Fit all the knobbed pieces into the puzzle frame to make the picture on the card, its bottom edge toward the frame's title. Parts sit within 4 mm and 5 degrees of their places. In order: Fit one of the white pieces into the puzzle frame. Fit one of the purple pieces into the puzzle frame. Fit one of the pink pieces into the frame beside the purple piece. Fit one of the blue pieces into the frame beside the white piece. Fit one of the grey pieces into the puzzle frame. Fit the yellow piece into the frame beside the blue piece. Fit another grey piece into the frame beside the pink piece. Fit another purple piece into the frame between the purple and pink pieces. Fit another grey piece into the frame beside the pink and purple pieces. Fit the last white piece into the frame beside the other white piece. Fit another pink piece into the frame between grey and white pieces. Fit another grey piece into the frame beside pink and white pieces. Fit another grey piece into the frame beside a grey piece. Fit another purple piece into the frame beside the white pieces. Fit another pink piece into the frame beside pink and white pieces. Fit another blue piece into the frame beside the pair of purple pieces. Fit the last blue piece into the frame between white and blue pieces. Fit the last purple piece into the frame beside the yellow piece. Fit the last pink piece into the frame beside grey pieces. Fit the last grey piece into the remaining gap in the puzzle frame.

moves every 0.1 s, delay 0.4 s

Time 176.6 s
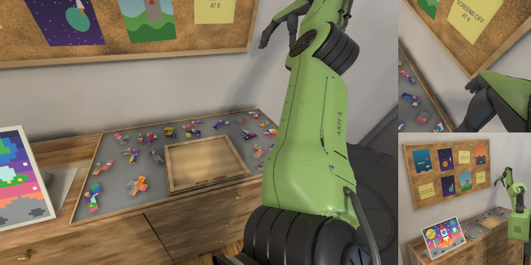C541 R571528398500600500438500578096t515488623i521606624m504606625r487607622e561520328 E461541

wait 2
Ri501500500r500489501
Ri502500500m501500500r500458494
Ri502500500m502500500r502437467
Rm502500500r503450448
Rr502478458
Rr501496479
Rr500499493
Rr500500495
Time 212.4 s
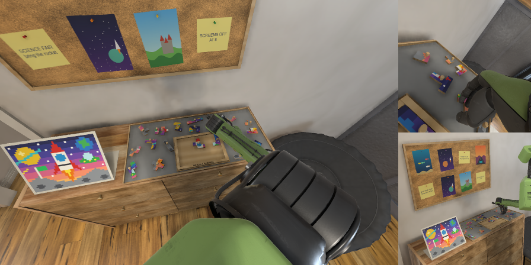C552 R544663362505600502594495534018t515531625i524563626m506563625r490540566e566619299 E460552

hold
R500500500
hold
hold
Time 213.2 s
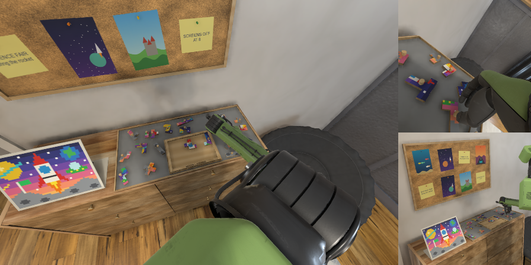C552 R544663362505600502594495534018t515531625i524563626m506563625r490540566e567619298 E460552

R500513499499500501500t500502500i500499500
R500510500500500501500t500505499i500498500m500499500r500500499
R500507501500500501500t500502500i500497500m500498500r500500501
R500503500i500498500m500498500
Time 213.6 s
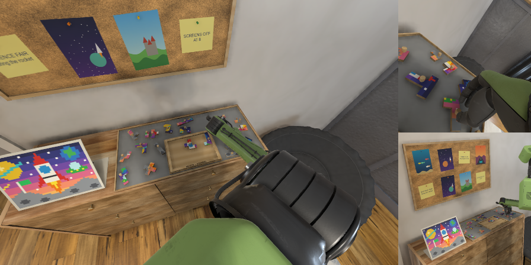C552 R544667362504600501594496534018t515531625i524563626m506563625r490540566e567620297 E460552

Rr500500501
Rt500504500i500495500m500496500
Rt500506500i500494500m500495500
R500501500t500506500i500494500m500495500
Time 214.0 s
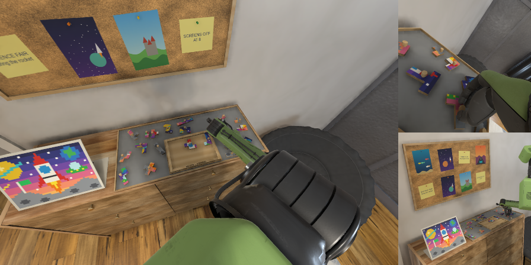C552 R544670362503600501594497534013t515534624i524561626m506562625r490540566e566621296 E460552

Ri500493500m500495500
Rt501504498i499497499m500499499r500500499
Ri499498498r500500498
Rr500500497
Ri499500498
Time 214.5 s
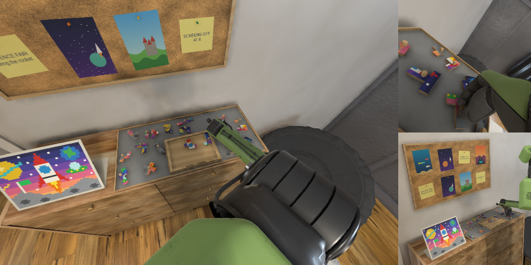C552 R544671362502600501594498534005t515537625i524556626m506557625r490540566e566621296 E460552

hold
hold
R499490499500500499500
R499480499501500498500
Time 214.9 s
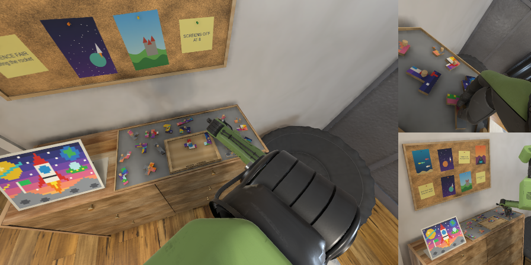C552 R544671362502600501594498534004t515537624i524555626m506557625r490540564e566621295 E460552

R500476500504500498500
R499478499506499500500
R494486498503492501500
R488495497499483501500
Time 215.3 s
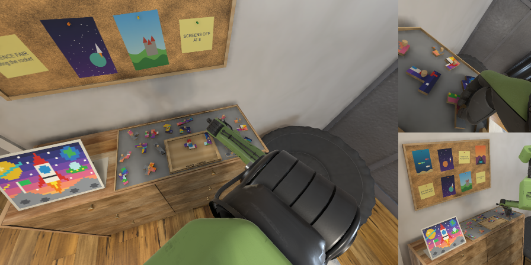C552 R544669361503600501594497534004t515538624i524556626m506558625r490540563e566621296 E460552

R483500496497476501500
R479501495496473501500
R478501494496472500500
R477501493497472500500
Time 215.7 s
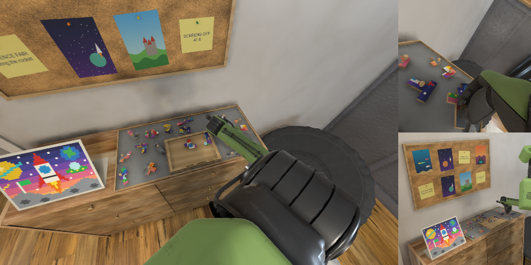C552 R543661361504600507592494538004t515538624i524556626m506558625r490540563e570619296 E460552

R477501492498472500500t500503500r500500499
R477500492499472499500
R477500491500472499500
R476500490501472499500
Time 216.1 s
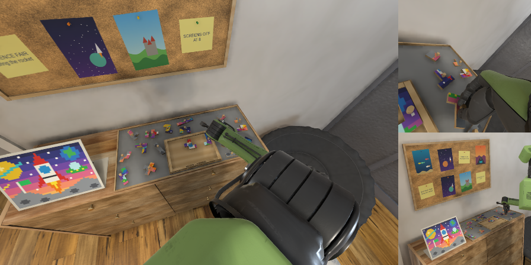C552 R535661359501600502571498570004t515538624i524556626m506558625r490540563e573619293 E460552

R480501490501477499500
R485502492501483499500
R492512496499491500500
R497521499498497501500
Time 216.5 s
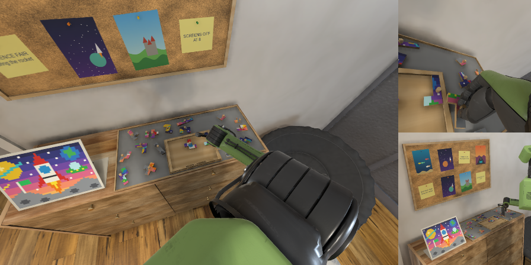C552 R525661356503600501536498593005t515537625i524556626m506558625r490540562e575619288 E460552

R499517500
hold
hold
hold
